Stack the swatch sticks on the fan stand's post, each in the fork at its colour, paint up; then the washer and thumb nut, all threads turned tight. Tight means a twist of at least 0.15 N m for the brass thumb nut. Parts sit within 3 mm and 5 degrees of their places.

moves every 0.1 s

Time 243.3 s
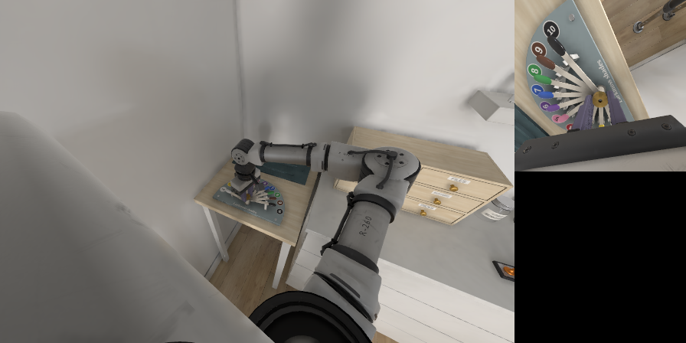C544 R492647356500600500428500431025e568568312

R500500500500556500500
R500500500499556500500e496492501
R500500500499555501500
R500500501500555500500e497492500
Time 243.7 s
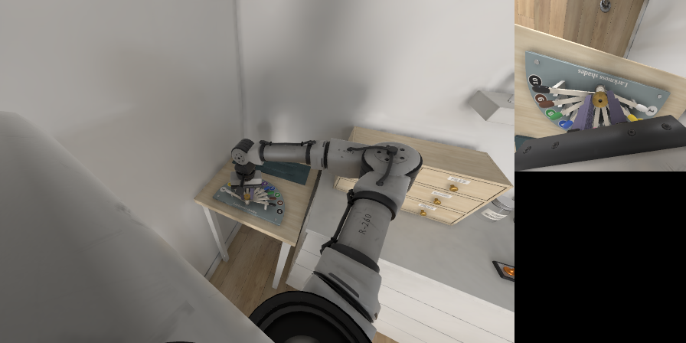C544 R492648356500600500400500503025e567565312

R500500501500556500500
R500500500500556500500e496490500
R500500500500555500500
R500500500500555500500e497489499
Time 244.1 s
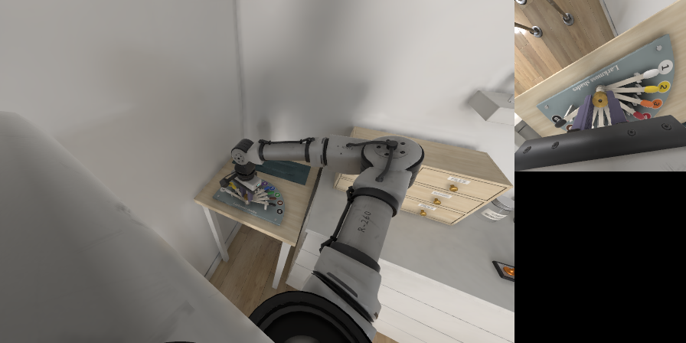C544 R492648356500600500431500573025e566562312

R500500500500556500500
R500500500500556500500e495487499
R500500500500552500500
R500500500500533500500
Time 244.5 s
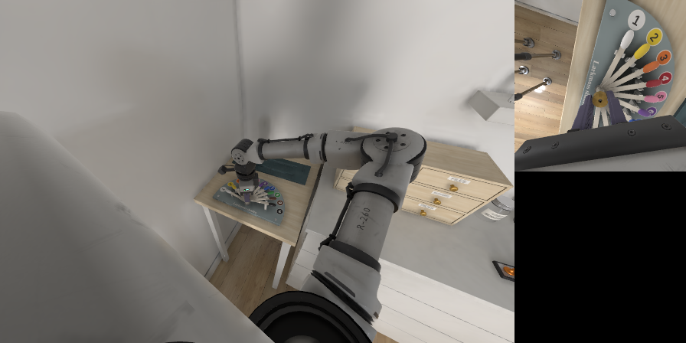C544 R492648356500600500499500600025e564557312

R500500500500513500500
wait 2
R500500500500500500510
R500500500500500500509
hold
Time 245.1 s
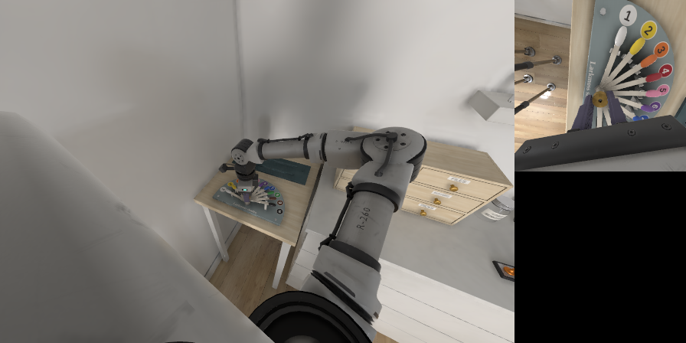C544 R492648356500600500503500600025e564557312

hold
hold
hold
R500500500500497500500
R500500500500479500500e502503500
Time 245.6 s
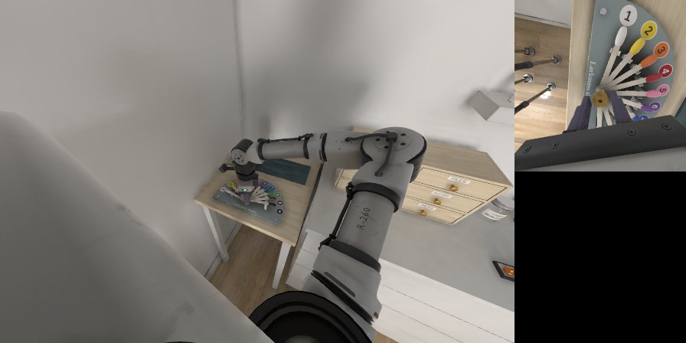C544 R492648356500600500502500600034e564557312

R500500500500458500500
R500500501500447500500e503509501
R500500501500445500500
R500500500500445500500e504508500
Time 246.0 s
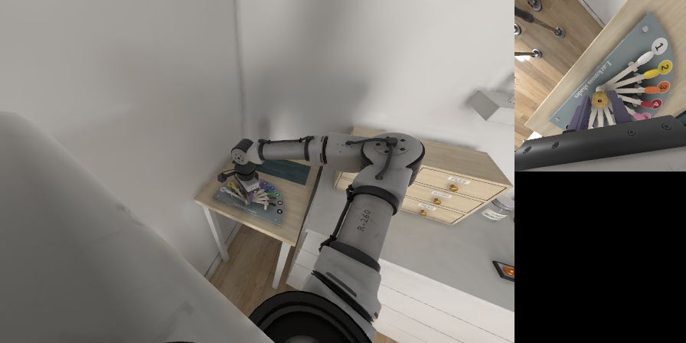C544 R492648356500600500440500580034e565561312

R500500500500444500500
R500500500501444500500e503508500
R500500500501445500500
R500500499500445500500e502506500
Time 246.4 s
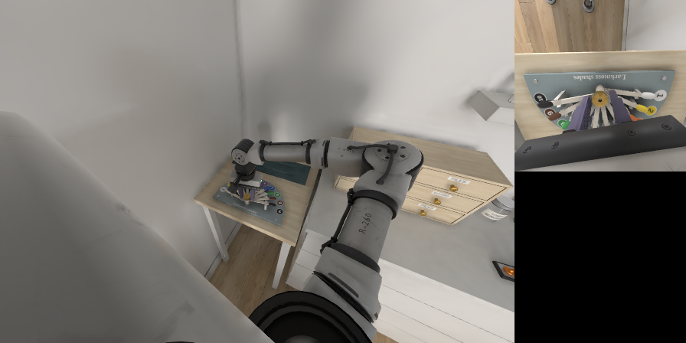C544 R492648356500600500401500514034e567565312

R500500500500444500500
R500500500500444500500e502506500
R500500500501445500500
R500500500501445499500e500505501
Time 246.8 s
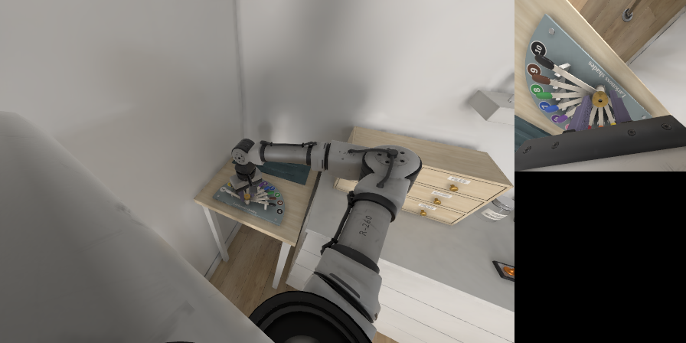C544 R492647356500600500420500440034e568568312

R500500500500445499500
R500500500500445500500e500505501
R500500500500445500500
R500500500501444500500e501504500
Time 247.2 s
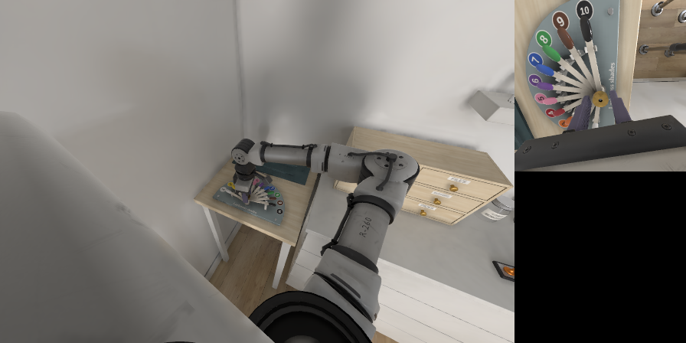C544 R492647356500600500486500401034e569570312

R500500500501444500500
R500500500500444500500e501504500
R500500500500445500500
R500500500500445500500e501504500
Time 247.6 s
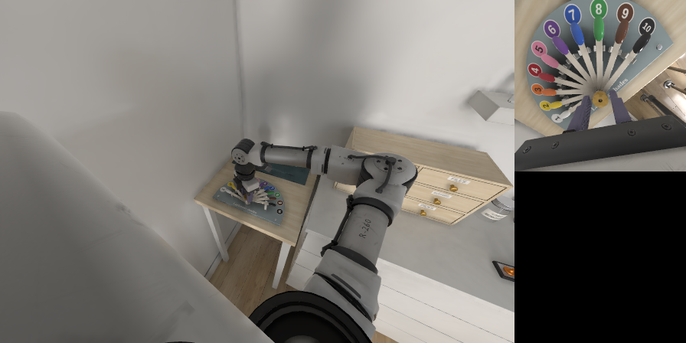C544 R492647356500600500560500420034e569573312

R500500500501445500500
R500500500501444500500e500502500
R500501500501444500500
R500500500500445499500e501503500
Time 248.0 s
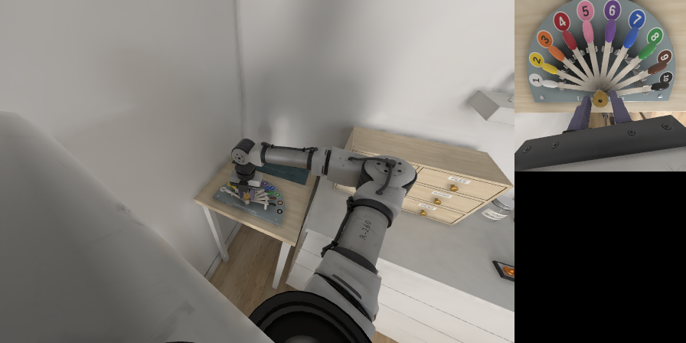C544 R492647356500600500599500486034e570574312

R500500500500445499500e501502500
R500500500500445500500
R500500500500448500500e502503499
R500500500500466500500
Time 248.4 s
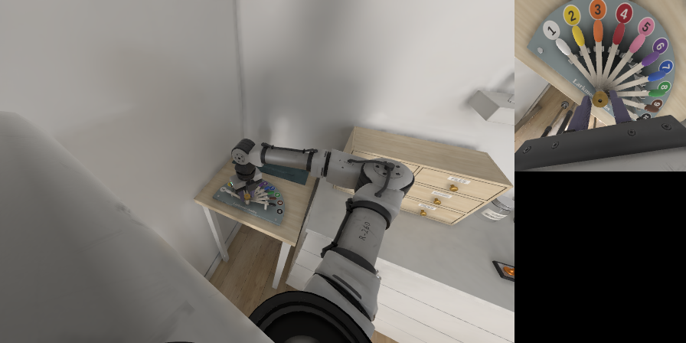C544 R492647356500600500581500559034e570576312

hold
hold
R500500500500500500466
hold
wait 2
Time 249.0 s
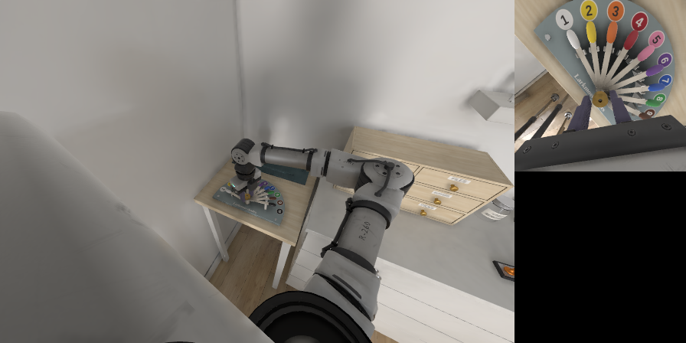C544 R492647356500600500573500568034e569576312

hold
hold
hold
hold
R500500500500522500500
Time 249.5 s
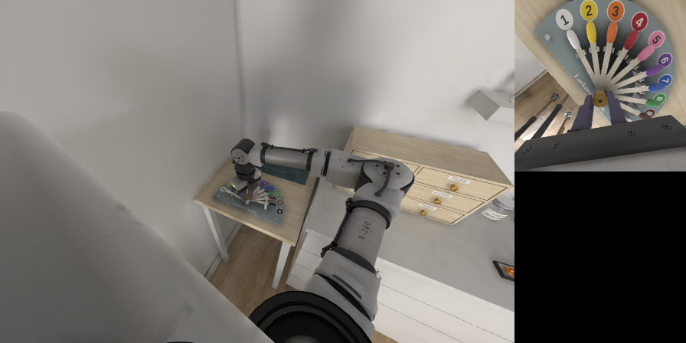C544 R492647356500600500573500568025e569576312

R500500500500544500500e500498500
R500500500500555500500e501495499
R500500500500555500500
R500500500500555500500e499495500
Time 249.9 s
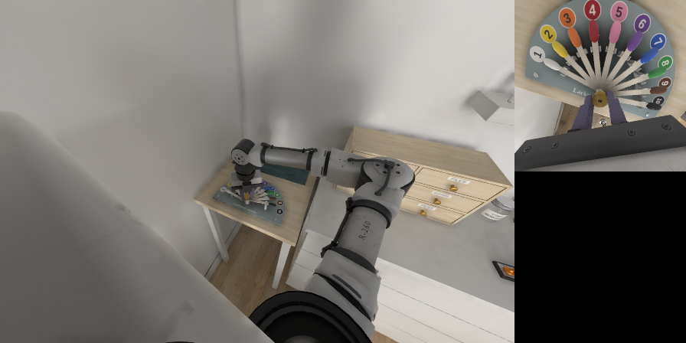C544 R492648356500600500600500507025e569575312

R500500500500555500500
R500500500500556500500e499495500
R500500500500556501500
R500500500500555501500e498493500
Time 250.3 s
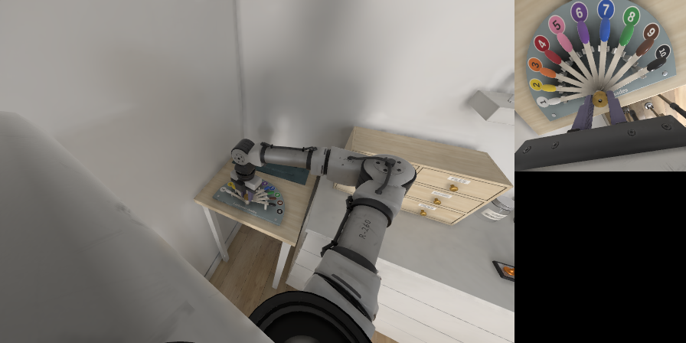C544 R492648356500600500575500434025e569573312

R500500500500555500500
R500500500500556500500e499495500
R500500500500556500500e499495500
R500500500499555500500
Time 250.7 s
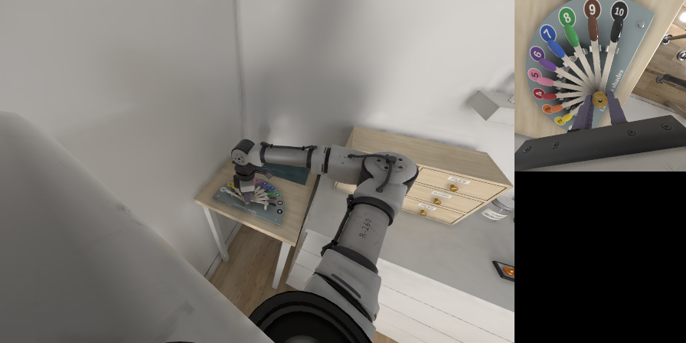C544 R492648356500600500507500400025e569571312

R500500500499555500500e499495500
R500500500500556501500e498494500
R500500500500556501500
R500500500500556500500e498493500
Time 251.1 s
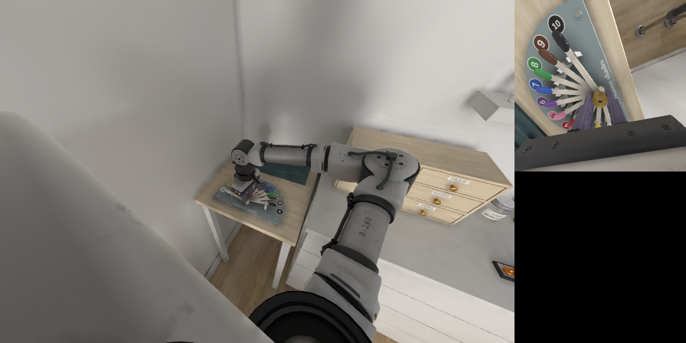C544 R492648356500600500434500425025e568569312

R500500500499555500500
R500500500499555500500e497491500
R500500500500555500500
R500500500500556500500e498491499
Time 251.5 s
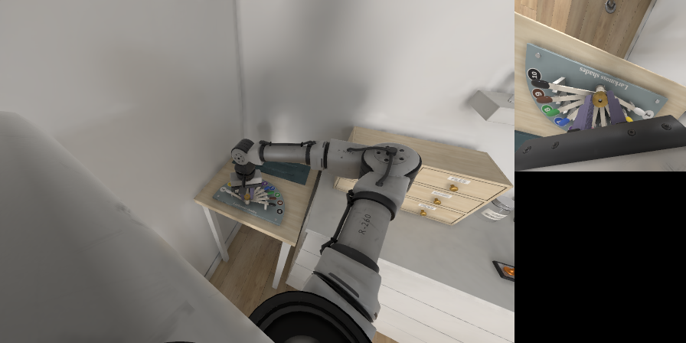C544 R492648356500600500400500493025e567566312

R500500500500556500500
R500500500500556501500e498491499
R500500500500555501500
R500500500500555500500e496489500
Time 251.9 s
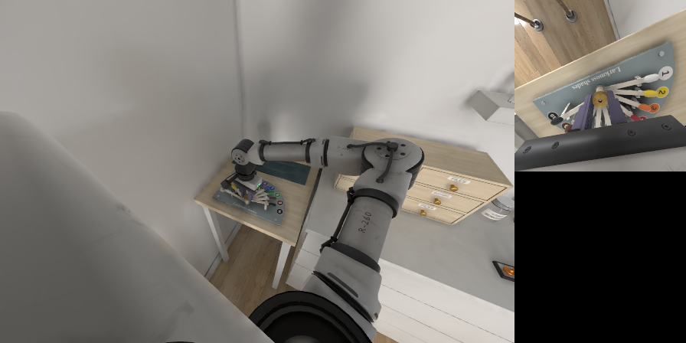C544 R492648356500600500425500566025e566563312

R500500500500555500500
R500500500500556500500e495489500
R500500500500552500500
R500500500500534500500
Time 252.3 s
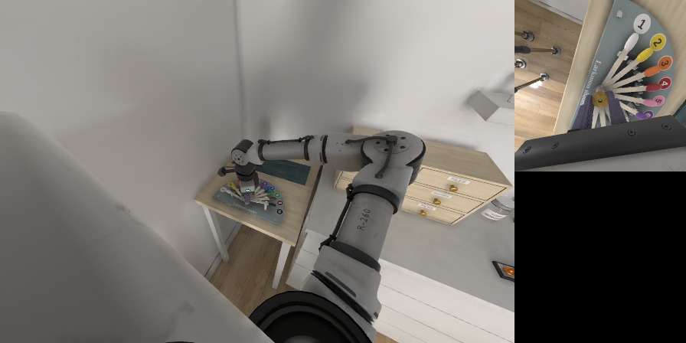C544 R492648356500600500492500600025e564559312

hold
hold
hold
R500500500500500500510
R500500500500500500509
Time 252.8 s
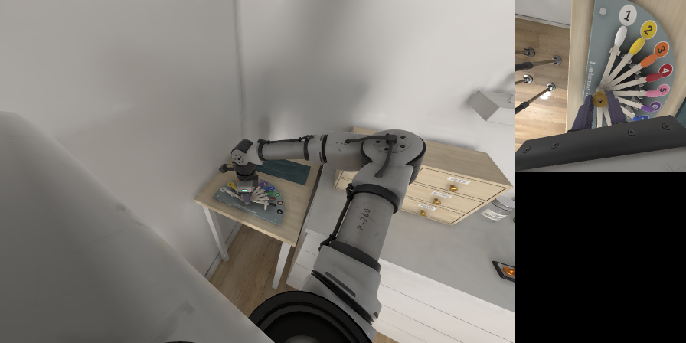C544 R492648356500600500504500600025e564558312

hold
hold
hold
hold
R500500500500488500500e500501500
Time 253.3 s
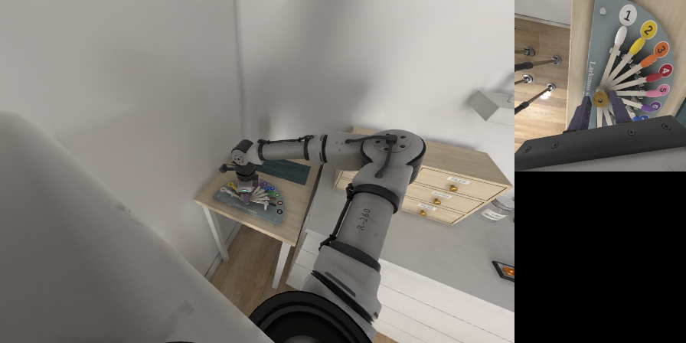C544 R492648356500600500502500600034e564558312

R500500500500468500500e501504500
R500500500500452500500
R500500501500445500500e503509501
R500500500500444500500
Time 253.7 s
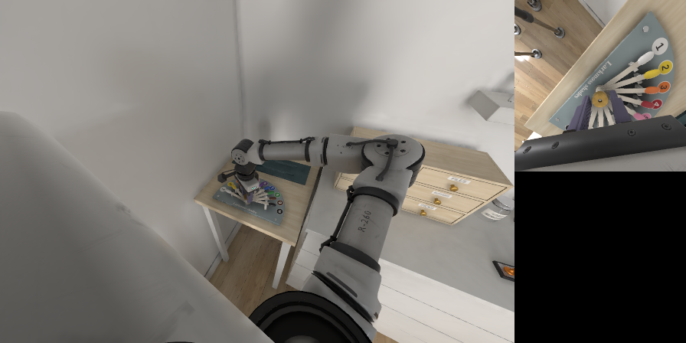C544 R492648356500600500440500580034e566561312

R500500500500445500500e502508501
R500500499500445500500
R500500500501445500500e502506500
R500500500501444500500
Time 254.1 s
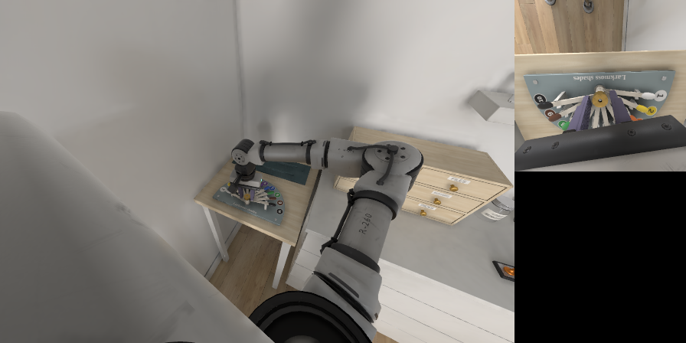C544 R492648356500600500401500514034e567565312

R500500500500444499500e501506501
R500500500500445499500
R500500500500445500500e502506500
R500501500500445500500
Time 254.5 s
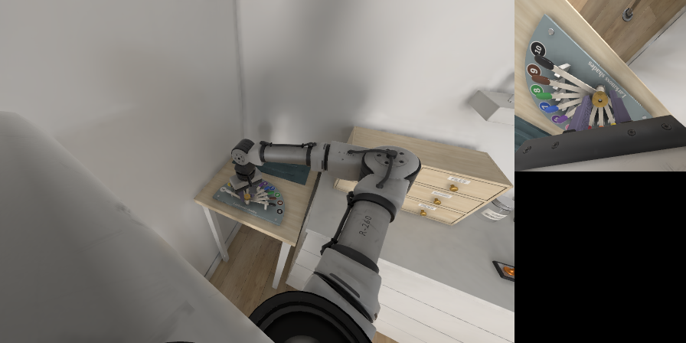C544 R492648356500600500420500440034e568568312

R500500500500444500500e502506500
R500500500501444500500
R500500500501445500500e501504500
R500500500500445500500
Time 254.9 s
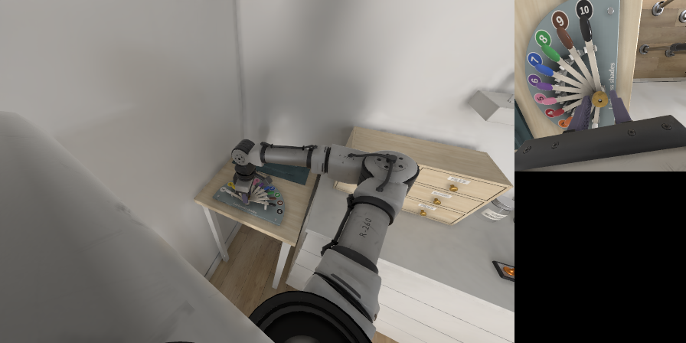C544 R492648356500600500486500401034e569571312

R500500500500445499500e501503500
R500500500501444500500
R500500500501444500500e502503499
R500500500500445500500
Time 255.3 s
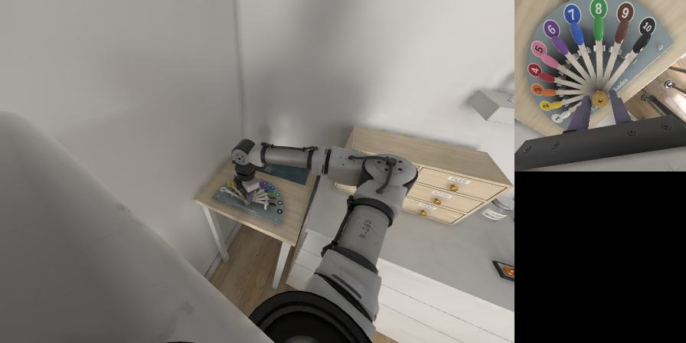C544 R492648356500600500560500420034e569573312

R500500500500445499500e500504501
R500500500500445500500e501504500
R500500500501444500500
R500500500501444500500e500502500
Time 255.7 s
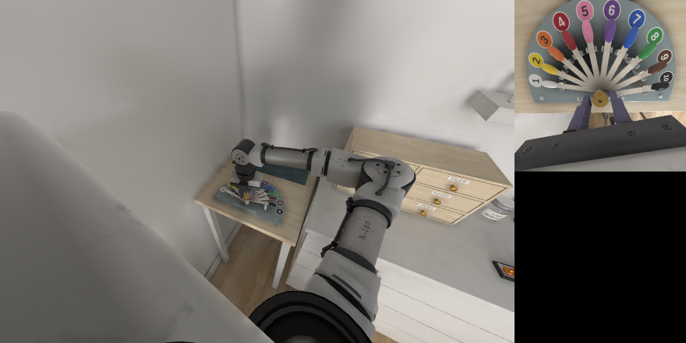C544 R492648356500600500599500486034e569575312

R500500500500445500500
R500500500500445500500e500501500
R500501500500445500500
R500500500501456500500
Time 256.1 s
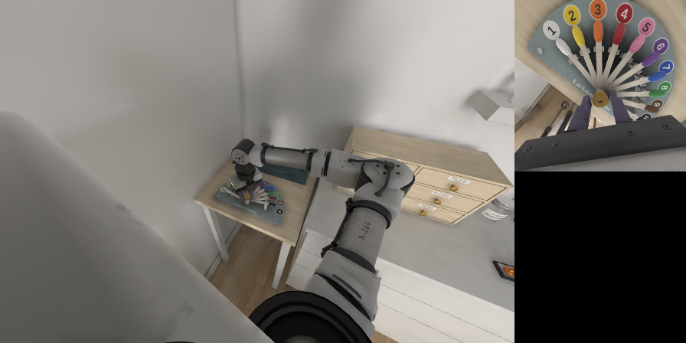C544 R492648356500600500581500559034e570575312

R500500500500477500500
hold
hold
R500500500500500500466
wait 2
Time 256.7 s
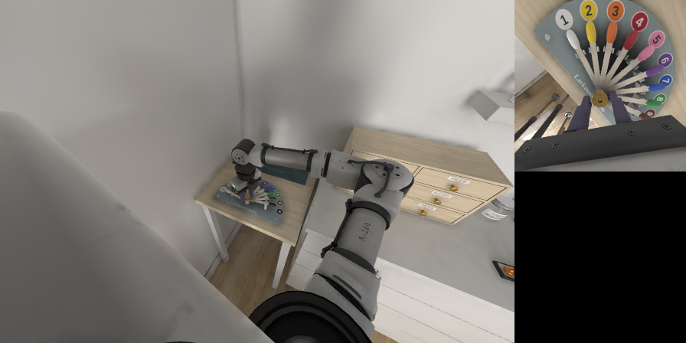C544 R492648356500600500573500568034e570577312

hold
hold
hold
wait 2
R500500500500522500500e498496501
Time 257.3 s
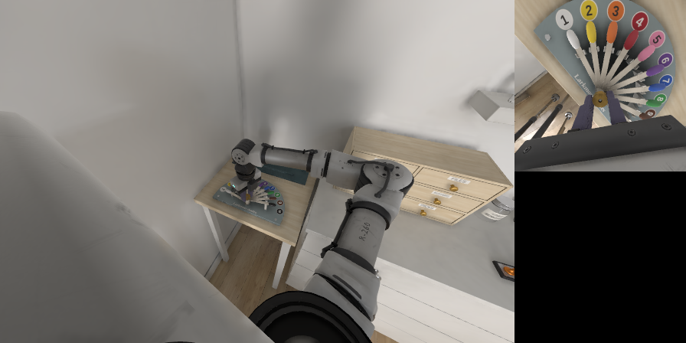C544 R492648356500600500573500568025e570577312

R500500500500543500500
R500500500500554500500e499495500
R500500500500555500500
R500500500500555500500e499495500
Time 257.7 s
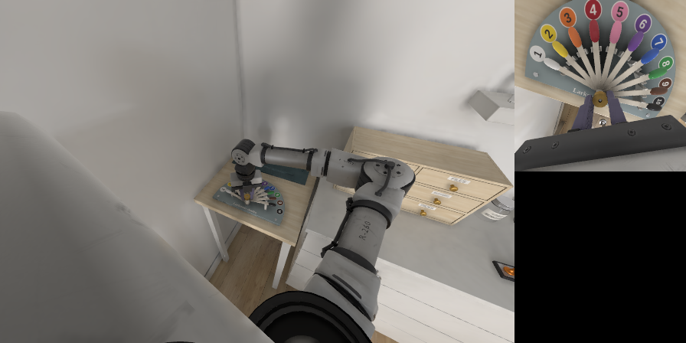C544 R492648356500600500600500507025e570575312

R500500500500555500500
R500500500500555500500e499495500
R500500500499555500500
R500500500499554500500e499494500
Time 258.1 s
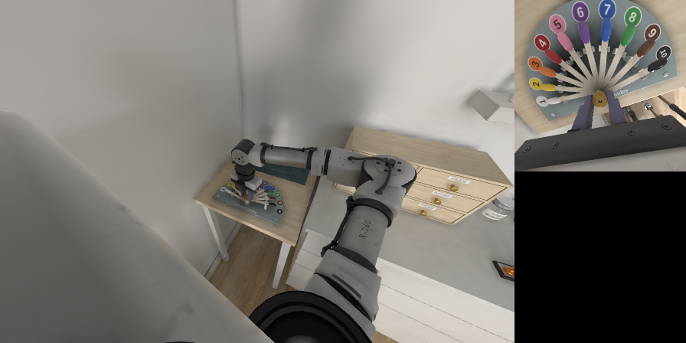C544 R492648356500600500576500435025e569573312

R500500500500555500500
R500500500500555500500e499494500
R500500500500555500500
R500500500500555500500e500493499
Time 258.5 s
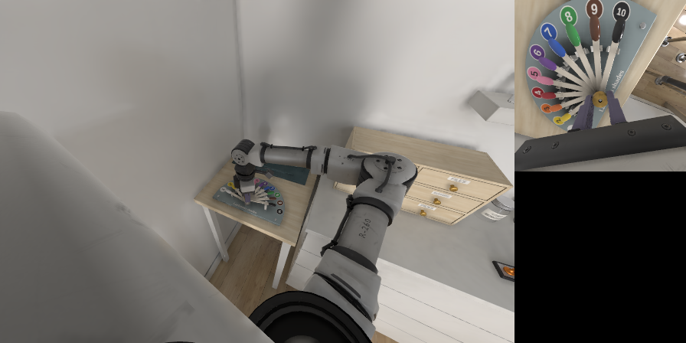C544 R492648356500600500509500400024e569572312

R500500500500554500500
R500500500500548500500e498493500
R500500500500540500500
R500500500500532501500
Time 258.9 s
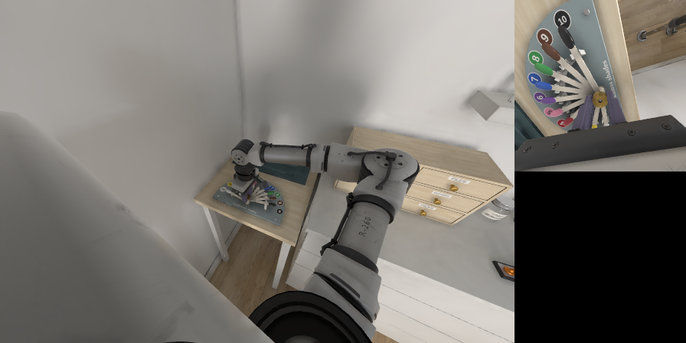C544 R492648356500600500445500417024e568569312

R500500500500527501500e499498500
R500500500500522500500
R500500500500519500500
R500500500500518500500
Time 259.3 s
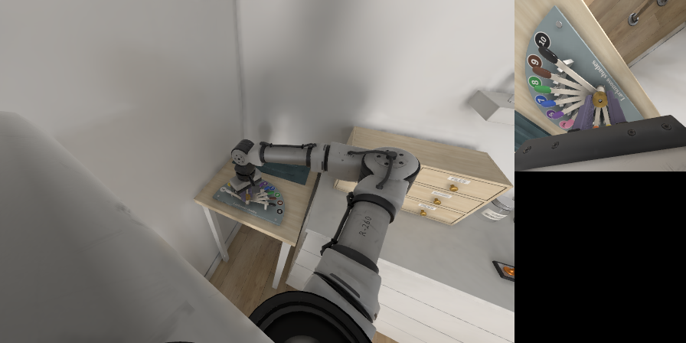C544 R492648356500600500420500440024e568568312

R500500500500517500500e499496500
R500500500500517500500
R500500500500517500500
R500500500500517501500
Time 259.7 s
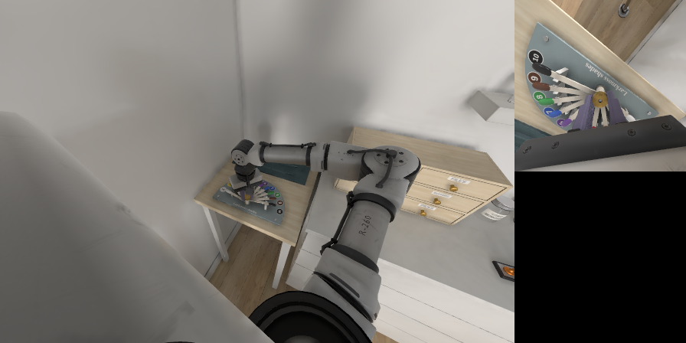C544 R492648356500600500408501461024e568567312

R500500500500517501500
R500500500499517500500e499496500
R500500500499517500500
R500500500500517500500
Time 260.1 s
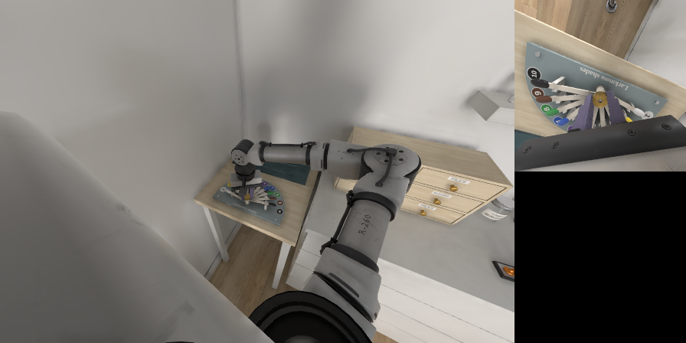C544 R492648356500600500401500485024e567566312

R500500501500517500500
R500500501500517500500
R500500501500517500500e500495499
R500500500500517500500
